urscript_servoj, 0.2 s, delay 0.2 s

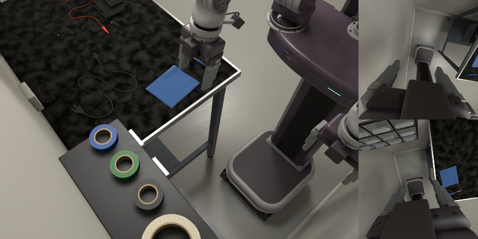R joints -4 11 8 99 -1 51 4, 474 -165 22, 19 0 -98, 0 -100 0, 76. L joints 0 14 -4 118 0 53 0, 395 189 -11, 0 0 -100, 0 -100 0, 94. Torso joints 921. Camera 790 185 606, -30 -41 -86, -77 64 -3
servoj([-0.0652, 0.1935, 0.1439, 1.7207, -0.0193, 0.8955, 0.0775]) # right
rq_move(49) # right
servoj([-0.0012, 0.2382, -0.0765, 2.0591, -0.0005, 0.9212, 0.0014]) # left
rq_move(0) # left
set_torso([0.921])

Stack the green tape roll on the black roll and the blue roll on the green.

servoj([-0.1369, 0.3050, 0.1318, 1.5506, -0.1172, 0.6702, 0.2136]) # right
rq_move(48) # right
servoj([-0.0005, 0.2376, -0.0765, 2.0596, 0.0002, 0.9218, 0.0004]) # left
